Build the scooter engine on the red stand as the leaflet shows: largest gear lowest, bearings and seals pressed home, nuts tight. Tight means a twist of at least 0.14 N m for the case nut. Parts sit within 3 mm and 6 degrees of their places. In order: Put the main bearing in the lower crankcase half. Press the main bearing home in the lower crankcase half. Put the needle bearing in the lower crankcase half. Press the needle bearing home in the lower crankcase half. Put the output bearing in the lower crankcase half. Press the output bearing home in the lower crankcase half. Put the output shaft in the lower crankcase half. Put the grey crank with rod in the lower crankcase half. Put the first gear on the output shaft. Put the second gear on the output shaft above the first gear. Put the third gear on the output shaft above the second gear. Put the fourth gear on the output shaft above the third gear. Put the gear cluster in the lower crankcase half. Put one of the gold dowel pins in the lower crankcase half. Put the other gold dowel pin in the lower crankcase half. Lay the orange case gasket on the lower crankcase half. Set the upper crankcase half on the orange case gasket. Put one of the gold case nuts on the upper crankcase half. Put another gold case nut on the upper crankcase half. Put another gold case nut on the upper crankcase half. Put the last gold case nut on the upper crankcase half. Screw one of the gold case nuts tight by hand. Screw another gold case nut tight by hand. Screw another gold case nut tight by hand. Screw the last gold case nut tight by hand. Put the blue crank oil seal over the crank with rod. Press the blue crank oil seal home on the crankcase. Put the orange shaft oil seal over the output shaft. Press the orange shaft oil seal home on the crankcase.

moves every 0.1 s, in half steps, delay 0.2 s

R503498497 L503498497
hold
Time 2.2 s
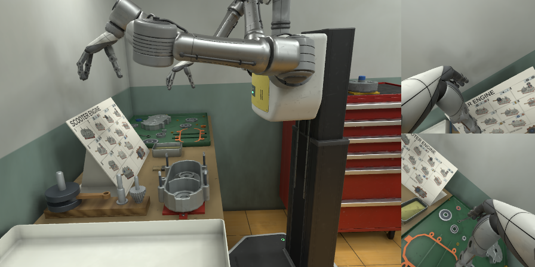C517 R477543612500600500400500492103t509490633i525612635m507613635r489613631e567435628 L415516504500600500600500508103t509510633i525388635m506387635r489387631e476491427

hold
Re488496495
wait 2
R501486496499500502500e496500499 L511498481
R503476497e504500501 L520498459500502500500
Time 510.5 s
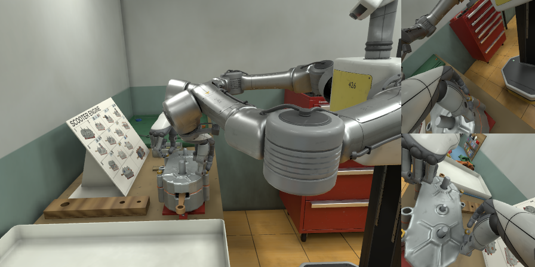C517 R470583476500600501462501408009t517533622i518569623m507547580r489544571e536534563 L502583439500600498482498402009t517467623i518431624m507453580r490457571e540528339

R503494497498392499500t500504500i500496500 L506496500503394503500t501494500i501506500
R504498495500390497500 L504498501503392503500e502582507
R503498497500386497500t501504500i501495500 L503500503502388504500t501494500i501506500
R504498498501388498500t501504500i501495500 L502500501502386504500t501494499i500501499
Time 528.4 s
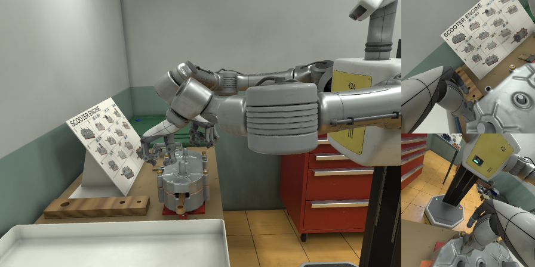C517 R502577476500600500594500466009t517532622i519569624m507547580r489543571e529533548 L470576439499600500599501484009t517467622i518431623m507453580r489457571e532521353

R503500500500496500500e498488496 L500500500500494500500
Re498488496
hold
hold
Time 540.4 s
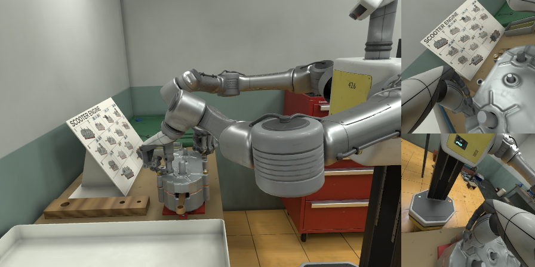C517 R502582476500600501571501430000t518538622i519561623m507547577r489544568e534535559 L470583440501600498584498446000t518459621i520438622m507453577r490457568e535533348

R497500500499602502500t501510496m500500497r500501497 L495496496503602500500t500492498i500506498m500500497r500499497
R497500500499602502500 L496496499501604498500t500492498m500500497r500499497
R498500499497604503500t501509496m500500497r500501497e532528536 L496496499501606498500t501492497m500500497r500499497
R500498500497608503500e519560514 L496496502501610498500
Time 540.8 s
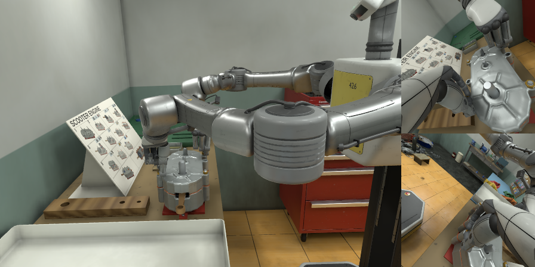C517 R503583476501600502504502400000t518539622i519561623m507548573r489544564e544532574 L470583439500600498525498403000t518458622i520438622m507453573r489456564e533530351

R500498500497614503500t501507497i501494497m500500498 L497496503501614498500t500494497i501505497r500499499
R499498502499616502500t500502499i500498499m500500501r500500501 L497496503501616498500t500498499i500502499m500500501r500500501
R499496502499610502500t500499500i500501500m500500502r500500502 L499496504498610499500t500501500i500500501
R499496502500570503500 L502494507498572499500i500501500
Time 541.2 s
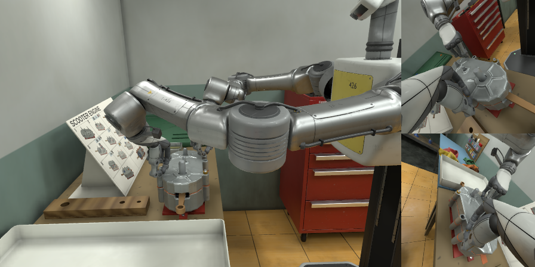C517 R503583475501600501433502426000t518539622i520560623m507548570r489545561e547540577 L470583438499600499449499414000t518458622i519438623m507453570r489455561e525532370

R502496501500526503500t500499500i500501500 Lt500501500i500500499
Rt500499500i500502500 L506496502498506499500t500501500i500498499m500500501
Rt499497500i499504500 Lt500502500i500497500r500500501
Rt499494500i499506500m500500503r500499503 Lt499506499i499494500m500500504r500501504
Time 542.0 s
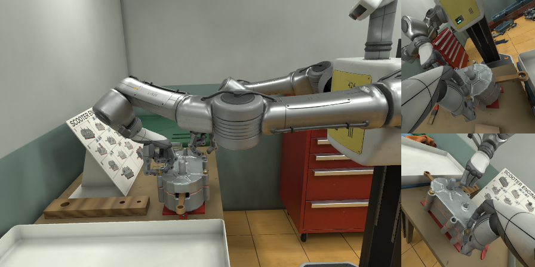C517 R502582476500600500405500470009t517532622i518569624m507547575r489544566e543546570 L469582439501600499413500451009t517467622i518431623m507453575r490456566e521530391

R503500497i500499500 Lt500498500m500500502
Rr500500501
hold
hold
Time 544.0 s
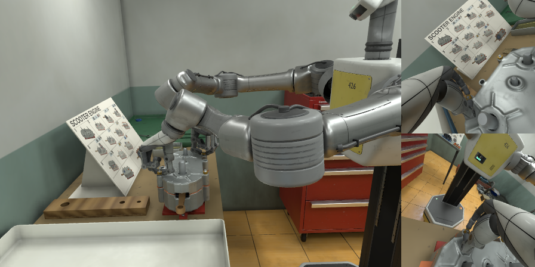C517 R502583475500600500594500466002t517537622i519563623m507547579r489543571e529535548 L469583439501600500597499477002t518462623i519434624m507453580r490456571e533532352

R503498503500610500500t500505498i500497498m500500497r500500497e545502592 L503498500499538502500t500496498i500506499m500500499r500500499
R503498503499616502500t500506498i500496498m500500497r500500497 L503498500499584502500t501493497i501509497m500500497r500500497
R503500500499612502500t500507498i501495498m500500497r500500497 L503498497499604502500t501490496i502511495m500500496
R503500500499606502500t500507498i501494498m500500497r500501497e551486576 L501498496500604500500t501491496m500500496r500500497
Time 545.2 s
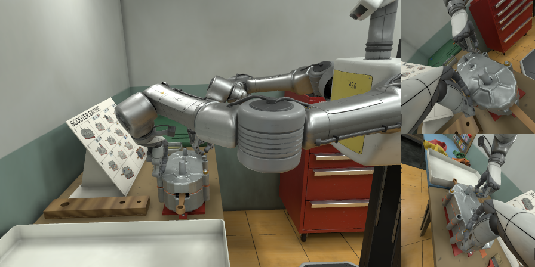C517 R502582476501600501422501437000t518539621i519563623m507548569r489545562e547540577 L469583439499600499474499403000t518459622i519437623m507453570r490455562e529529358

R503500500502508501500t500499500i500502500 L502496504498604499500t500501500i500499500
R503500500500448500500t500499500 L503494505498562499500
R503500500500406500500t499497500i499504500 L505496504497508500500i500499499e497492524
R503496500500386500500t499497500 L506498500497448500500t500500499
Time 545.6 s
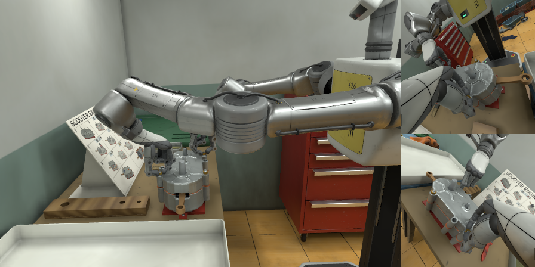C517 R502582475501600501407501462002t518537621i519564623m507547570r489544563e543546571 L469583439499600501415500448000t518460622i519436623m507453571r490455563e522530385

R501494498498384499500 L505498497500406500500t500502499i500496500
R500494497497386500500i500501500m500500503r500500503 L504498495503390500500t499505499i499495500m500500504r500501503e531508373
R498496499497388500500m500500506r500499506 L504498495503388500500t499506500i499496501m500500506r500501506
R500496500497388497500t500499501m499500507r500499506 L504498498503386500500t499504500i499499500m500500506r500501506e543484389
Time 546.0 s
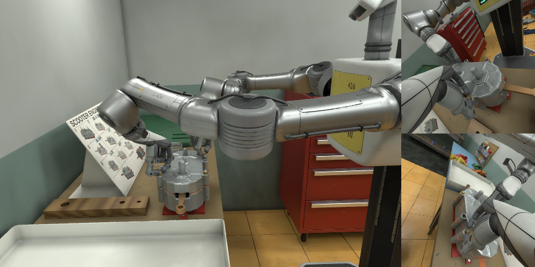C517 R502583476500600502462502408007t517534621i518568623m507547570r489544563e547537578 L469583439499600499444499417004t517463622i519433623m507453571r490455563e523530376

R503496497497386497500t500501501i500499501m499500507r500500506 L503500500503386503500t500501500i500501500m500500505r500500504
R504494495498392499500t500504501i500496501 L501496498503394503500t500499500i500501500r500500502
R503494497498400499500t501505500 L504496501503404503500t500501500i500500501m500499502r500500502
R501496498501402498500t501505500i501494500 L506498502503404503500t500497500i500503500
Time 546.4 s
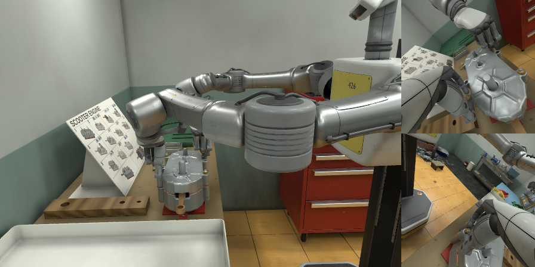C517 R502583476499600500548501412005t517535622i518567624m507547579r489544571e538534566 L469583439500600498530498405009t517468622i518431623m507454579r490456570e533525350

R503498500501398498500t500500499i501494500 L506498502503400503500t501496500i501505500
R503498497501414498500t500501499i500498499 L503498500503394503500i501505500
R503498497501454498500t500505498i500496497m500500499r500500499 L500498500502388504500t500496500i500502500e481578537
R502498501503506500500t501509498i501493496m500500497r500500497 L500496503500406503500t501496500i500500499
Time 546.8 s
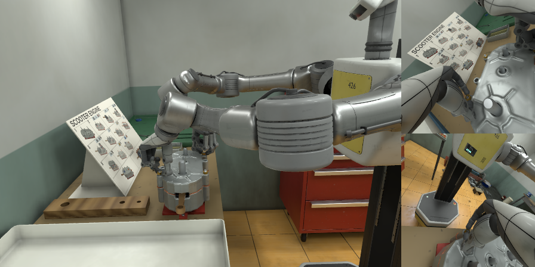C517 R502582475500600499592500462001t517537622i519563625m507547580r489544572e530535550 L470583439501600500585499448005t517465622i519433624m507453580r490457572e535526348

R503500503503562500500t501511497i502492496m500500496e520496550 L502498501500448503500t501496500
R503500503502600501500t501509498i501493497r500500497 L503496503497506503500t500501500i500501499
R503500503500614500500t500507498i500496498m500500497r500500497 L504498501497564500500t500497499i500505499m500500499r500500499
R504500501497614500500m500500497r500500497 L501498498497598500500t500494498i501508497m500500496r500500497
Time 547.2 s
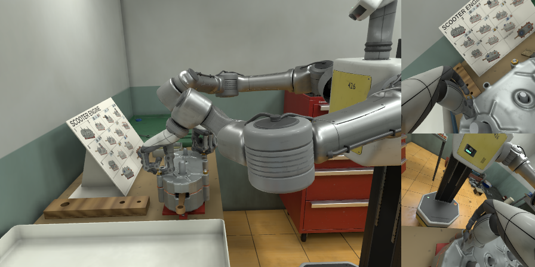C517 R502582475500600501581501442000t518539622i519562623m507547577r489544569e531535552 L469583439500600501599501487002t518462622i519433624m507453580r490457572e532534353

R504502501499610502500t501507498m500500497r500500497 L500498497500604500500t501491497i502510496r500500497e516466472
R504502501499604502500t500505498i500497499m500501498r500501498 L500498497500602500500t500493497m500500497r500500497
R504502501499598502500 L498498496502598501500t500493498i501509497m500500497r500500497
R506504500497596500500e531522538 L498500496503598500500t500493498m500500497r500500497
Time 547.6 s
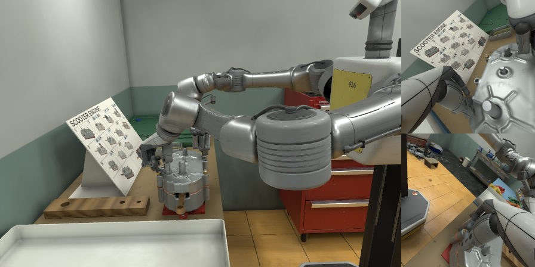C517 R502582476500600502505502400000t518539622i519562623m507547573r489544565e543531574 L470582439500600498564499423000t518460621i519436623m507453576r490456568e535528347

R504504498496602502500e523564520 L498498499501602498500t500493498m500500497r500500497
R504502498499610502500 L500498500498610499500t500493498m500500497r500500497
R504502498499616502500t500502500i500498499 L500498500500616500500
R504502495500616503500t500500501i500499500 L502500501501618498500t500493497m500500498r500499498
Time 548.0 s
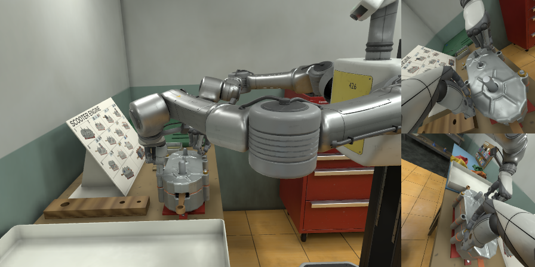C517 R502582476501600501445501416000t518539621i519563623m507548572r489545564e548536579 L469582439499600499506499400000t518460621i519436623m507453573r490456565e532528352

R503502497500584503500t500499500i500501500 L502500501500618497500t500497499i501504498m500500499r500500499
R503502497500538503500t500499500 L502500501497616497500t500500499i500499500m500500501r500500501e466484661
Rt500499500i500502500 L504498501497584497500t500501500
Rt500498500i500502500 L506496502498540499500i500499500
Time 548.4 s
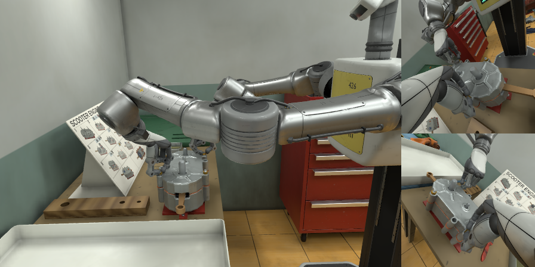C517 R502582475501600500405501469001t518538622i519563623m507548572r489545564e543545571 L469582439499600501430500429000t518460621i519436624m507453570r490456563e524531375

Rt499496500i499504500 L506498500t500501501
Rt499496500i499504500 Lt500502500i500498500
Rm500500502r500499502 Lt499504500i499497500
Ri500501500m500499505r500499504
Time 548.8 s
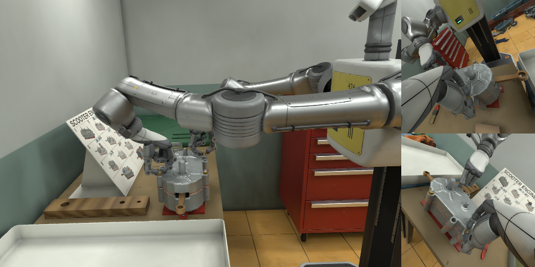C517 R502582475500600500405500470007t517534622i518568624m507548572r489545564e542546570 L469582439500600501413500451003t518462622i519434624m507453572r490456564e521529389

Rm500499506r500499505 Lm500500502r500500502
R501498498m500499504r500500504 Lt500502500m500500505r500501505
R501498498500488500500m500500502r500500503 L504498498500488500500m500500506r500501505
R501498498500452500500m500501502 L503498497499452502500m500500505r500500504
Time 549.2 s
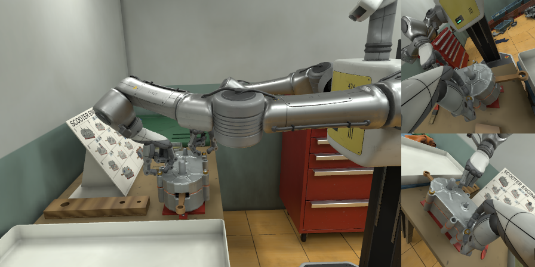C517 R502582476500600500405500470008t517533622i518569624m507546578r489544569e543546570 L469582439500600500413500451007t517466622i518432624m507453573r490456565e521529389

R503498500500420500500 L503498497500418500500t500501501
R503496500500404500500 L504498495502404501500m499500502r500500502e526510385
R501498498498400499500 L504498498503400500500
R500498500498400499500 L504498498504400501500
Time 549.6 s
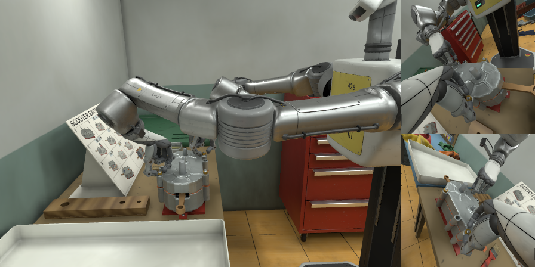C517 R502583475500600501430501429009t517533622i518569624m507547580r489544571e547541577 L469582439499600499446498416009t517468622i518431624m507453579r490457571e524531372

R499498502498402499500 L504500498504400501500e539488407
R500496500498402499500 L501498498503400503500
R501496498498402499500 L503498500503400503500
R501496498498402499500 L504498501504404501500
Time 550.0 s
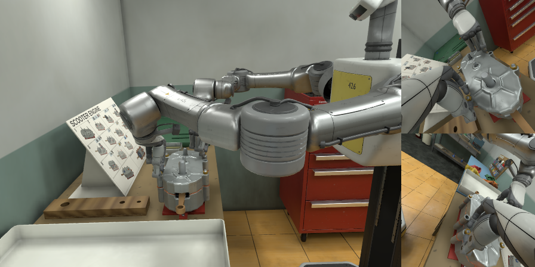C517 R502583476500600502493502400009t517533622i518569624m507547580r489544571e545533576 L469583439500600498515498401009t517468623i518431624m506453580r490457571e532527352

R503498500500402497500t500501500i500498500 L506498502504406501500t500497500i500502500
R504498498500402497500t500504500i500495500 L504498501502404501500t501494500i501505500
R504496498501400498500 L504498501500402503500i501505500
R503498500501400498500t501504500i501495500 L502498501500400503500t501494500i500501500
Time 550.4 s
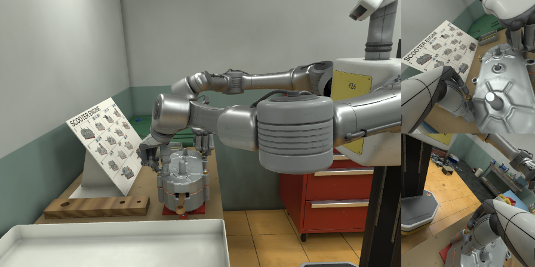C517 R502583476499600500552501415008t517533622i518568624m507547580r489544571e539534567 L469583439501600499569499427007t517466623i518432624m506453580r490457571e535525347

R503498500501408498500t501504500i501495500 L502498501500408503500t501494500
R503498500501444498500t501504501i501495500 L502498501500444503500t501494500
R501496498503490500500t500501500i500498499 L502498504499490502500t500497498i500505498
R503498500503548500500t500505498i500495497m500500498r500500498e512494532 L500500503497548500500t501493496i501509496m500500497r500499497
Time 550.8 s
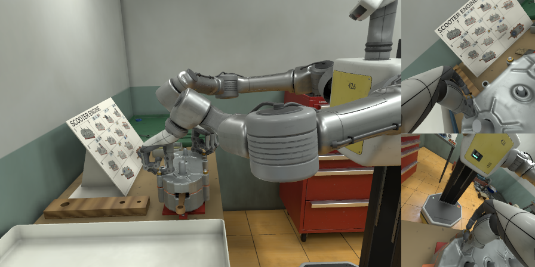C517 R502582475500600499594500465001t518538622i519563624m507547580r489544571e530536550 L469582439500600500599500485001t518461623i518433624m506453580r490457571e533530352

R502500501502590501500i501494496m500500496r500500497 L502500501497590500500t501490495i502512495r500500497
R503500503500604500500t500504498i500497498r500500497 L501498498500604500500t501491497i502508497m500500497r500500497
R503500503498600499500t500504499m500500497r500500497e525508548 L501498498501602498500t501491497i502509496m500500497r500500497e506456490
R503502503497596500500t500504499i500498499m500500497r500501497e545494573 L500500500501596498500t500491497m500500497r500500497
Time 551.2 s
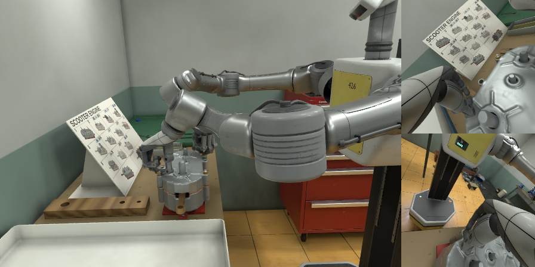C517 R502582475500600501566501425000t518538622i519561623m507547576r489544568e534535560 L469583439500600499580499440000t518459622i519436623m506453577r490457568e535527347

R503502503497596503500t500504499 L500500500500592500500t501491497m500500497r500500497
R505502504499598502500t500505499 L500500500500594500500t501491497m500500497r500500497
R504502501499602502500 L502500501501602498500
R506502500499606502500 L502500501501610498500t501491497m500500497r500499497
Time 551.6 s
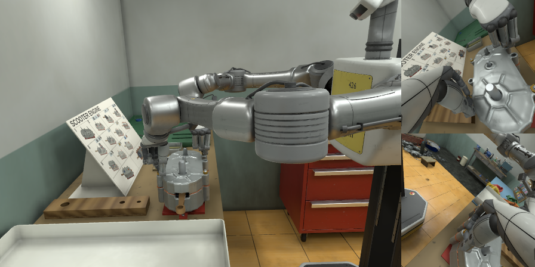C517 R502582475500600502512502401000t518538622i519562623m507547574r489545566e541533571 L469582439500600498533499406000t518459622i519436623m506453573r490457565e534522349

R506502500497608500500 L503500503501612498500
R506502500496610502500t500502499i500498500 L503500503500612497500t501493498i501506498
R505502497497614503500t500501500i500499500 L504500501498614499500t500498499i500502499m500500501r500500501
R504502495500608503500t500499500i500500499 L504500501498608499500t500500499i500499500m500500502r500501502
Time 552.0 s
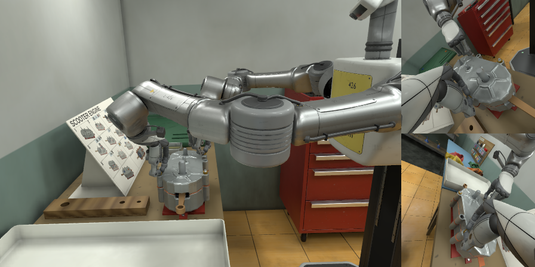C517 R502582476501600501440502420000t518539622i519562623m507547573r489545565e547534579 L469582439499600500458500409000t518459622i519436623m507453570r490456562e527529364

R503500497500570503500i500501499 L504500501497570497500t500501500
R503500497502520501500t500499500i500501500 L506500500497520497500i500498500
R504500498502458501500t500499500i500502500 L506500500497460500500t500501500e507498456
R503500497502412501500t499497500i499503500 L504500498499412502500t500503500i500497500
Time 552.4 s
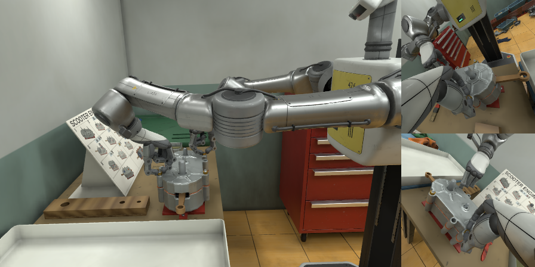C517 R502582475500600500405500468001t518537622i519563623m507547573r489545565e543543571 L469582439500600500414500449001t518461622i519435623m507453572r490457563e521529389

R501498498500392500500t499496500i499504500 L505498497500390500500t500504500i500497500
R500496500498388499500 L504498495502388501500i500498500e537502376
R499496502498392499500m500500503r500499503e496446502 L503498497502390501500i499500500
R499494502497394500500i500501500m500500505r500499504 L504498498503392503500t500502500m500500504r500500504e538472408
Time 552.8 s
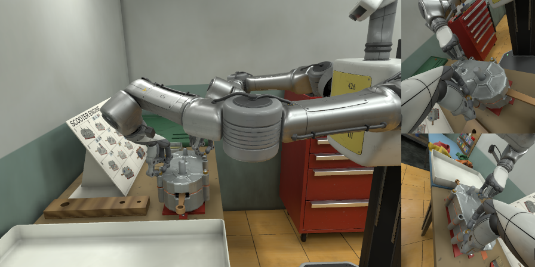C517 R502583475501600502448502414007t517534622i518567623m507547573r489545565e547534579 L469583439500600498467498406007t517465622i519432623m507453572r490457563e527529365

R501496498498398499500i500501501m500500505r500499504 L504500498503398503500i499500501m500500506r500500506
R501492498498402499500r500500503 L503494500503404503500m500500506r500500506
R503496497498404499500t500502500i500499500m500500502 L504498501503406503500t500497500i500502500m500500505r500500504e519512466
R503496497498400499500t500504500i500495500e469512457 L506498502503402503500t501495500i501505500e510548482
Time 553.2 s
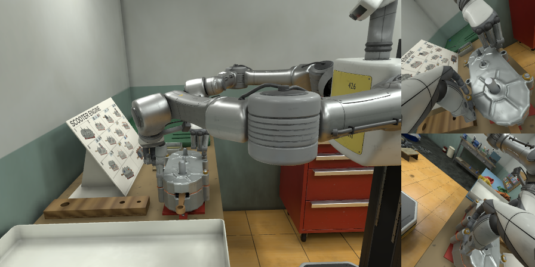C517 R502582476499600501510501401008t517533622i518569624m507547579r489543570e544529575 L469583439500600498531497405008t517467622i518431624m507453576r490457568e533523352

R503498497501396498500e447516409 L504500501503396503500i501505500
R503498497503388497500t501504500i501495500 L502498501502390504500t501495500i500500499
R503496497503392497500t501504500i501495500 L502498501499392504500t501495500
R501496498501430498500t500499500i501495500 L502498501499430504500t501495500
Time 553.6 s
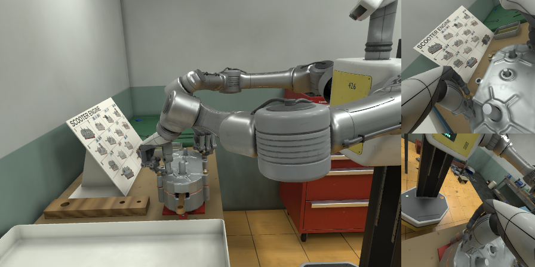C517 R502582475499600500580500440002t517537622i519564624m507547580r489544571e532533556 L469583439501600500591499458002t518462622i519434624m507453580r490457571e534529349

R503498500503480500500t500501499i500497498 L502496501500480503500t500498499i500503500
R503500500503542500500t500504499i500496497m500500498r500500498e512496529 L502498501499542502500t501495497i501507498m500500497r500500498
R502500501502588501500m500500497r500500497 L500500503498588499500t501491496i502510496r500500497
R503500503500604500500t500505499m500500496r500500497 L502500501498604499500t500492497i501508497m500500496r500500497
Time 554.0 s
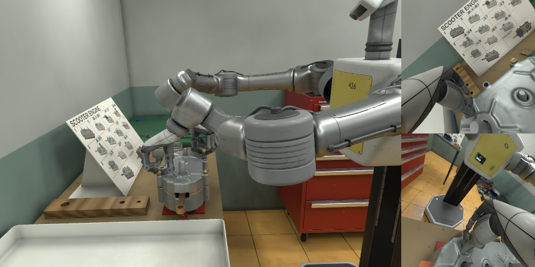C517 R502582475500600500590500456000t518537622i519561623m507547579r489544571e530533551 L469582439500600500597500475000t518460622i519435623m507453579r490457571e533531351

R503500503497604500500t500505499m500500497r500500497e547496586 L501498498500604500500t500493498i500506498m500500497r500500497
R503500503497600500500t500505499m500500497r500501498 L501498498501600498500t501493498i501507498m500500497r500500497
R503500503497598500500t500505499r500501498 L500498500501598498500t500492498i501508497m500500497r500500497
R503502503499600502500 L499500502501598498500t501492497m500500497r500500497
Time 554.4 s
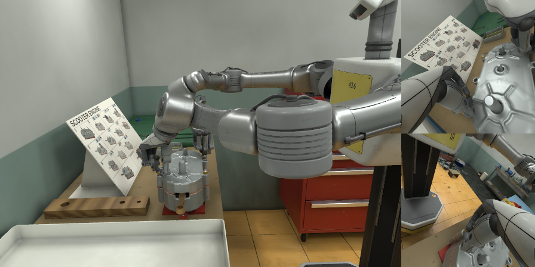C517 R502582475500600501536501407000t518538622i519562623m507547575r489544567e539531568 L469582439500600498555498416000t518459622i519436623m507453575r490457566e535525347

R504502501499602502500 L502500501501600498500e466550566
R506502500497604500500e529534531 L502500501501606498500t501491497m500500497r500499497
R505502497497610500500 L504500501501612498500
R505502497497614503500t500502499 L503500503498614499500t500494498i501506498r500500499
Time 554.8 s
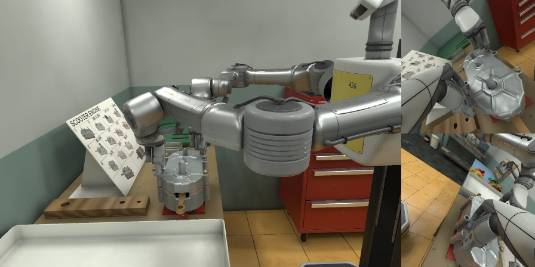C517 R502582476500600502474502403000t518539622i519562623m507547574r489545565e546528577 L469582439499600499496499400000t518459622i519436623m507453572r490457563e531528354

R505502497499616504500t500501500i500499500 L504502501498616499500t500498499i500502499m500500501r500501501
R503502497499606502500t500499500i500501500 L504500501497606497500t500500499i500499500m500500502r500501502
R503500497499566502500 L506500500497566497500t500501500
R503500497500526503500t500499500i500502500 L506500500i500498500
